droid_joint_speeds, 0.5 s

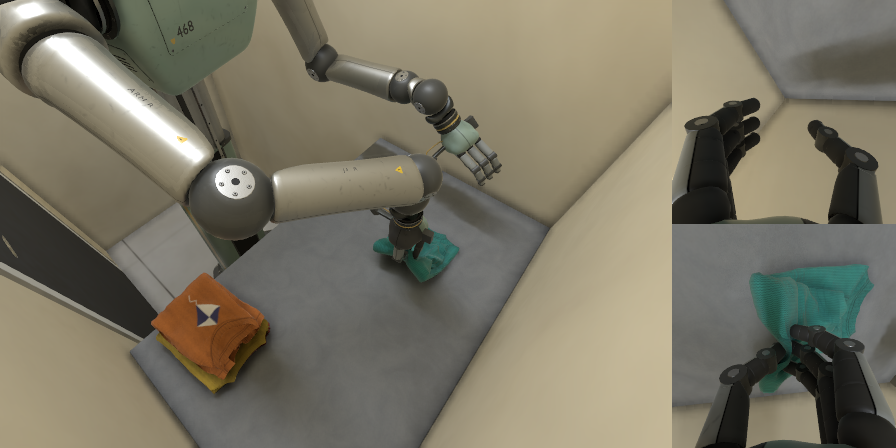R joints 67 9 -90 65 -67 -20 55, 572 9 107, 10 12 -99, 8 99 13, 0, tips 0 -7 145, 23 15 144, 0 11 150, -23 2 145. L joints 5 19 -10 103 -9 -60 -13, 647 274 186, 71 6 -70, -56 66 -51, 56, tips 0 38 145, 23 -36 147, 0 -36 146, -23 -36 146. Torso joints 907. Base. Camera 632 -407 785, -30 49 -82, 86 51 -2

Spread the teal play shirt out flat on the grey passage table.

[0.28, 0.00, -0.45, 0.14, 0.20, 0.32, 0.29, 1.00, 0.000, 0.000, 0.000, 0.000, 0.000, 0.000, 0.000, 0.000, 0.000, 0.000, 0.000, 0.000, 0.00, 0.00, 0.00, 0.00, 0.00, 0.00, 0.00, 0.56, 0.000, 0.000, 0.000, 0.000, 0.000, 0.000, 0.000, 0.000, 0.000, 0.000, 0.000, 0.000, 0.000, 0.000, 0.000, 0.000]
